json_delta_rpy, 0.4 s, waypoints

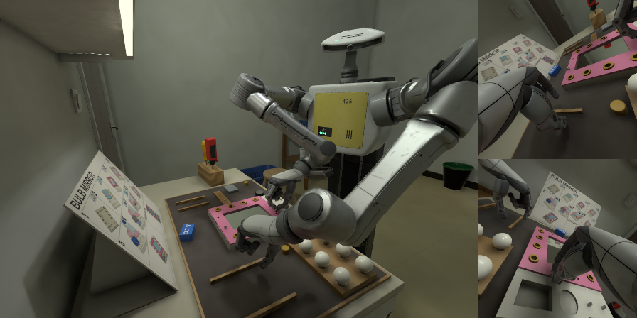R 517 19 53, 37 -2 -93, 84 -42 34, 0, tips 18 42 122, 19 59 123, 7 47 75, -11 45 67. L 714 120 49, 7 -25 -97, -27 93 -26, 27, tips 14 -21 134, 16 -81 135, 7 -47 80, -11 -43 71. Base. Camera 1000 444 426, -59 -75 -29, -77 63 -5

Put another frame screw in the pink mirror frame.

{"right": {"position": {"x": 0.2, "y": 0.7, "z": -4.2}, "rotation": {"roll": -0.1, "pitch": 0.0, "yaw": -0.1}, "thumb": {"thumb_x": -0.2, "thumb_y": 1.1, "thumb_z": -0.4}, "index": {"index_x": 0.0, "index_y": -1.7, "index_z": -0.9}, "middle": {"middle_x": -0.1, "middle_y": -0.1, "middle_z": 0.1}, "ring": {"ring_x": 0.0, "ring_y": 0.1, "ring_z": 0.0}}, "left": {"position": {"x": 0.1, "y": 0.1, "z": 0.0}, "thumb": {"thumb_x": -0.3, "thumb_y": -0.2, "thumb_z": 0.3}, "index": {"index_x": 0.4, "index_y": -0.5, "index_z": -0.2}, "middle": {"middle_x": -0.8, "middle_y": -0.1, "middle_z": -0.1}, "ring": {"ring_x": 0.0, "ring_y": 0.0, "ring_z": 0.8}}}
